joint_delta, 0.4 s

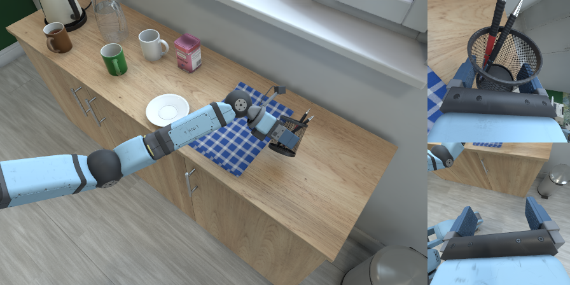R joints 60 34 -53 130 -115 67 16, 465 -27 1033, 32 76 -56, 93 -37 2, 94. L joints 45 26 3 55 -119 60 -4, 840 520 835, 78 -40 -49, 1 -76 65, 79. Torso joints 187. Camera 592 30 1557, 4 57 -82, 99 -10 -2

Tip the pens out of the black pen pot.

R500500500500500500500500 L466542535525536590639492
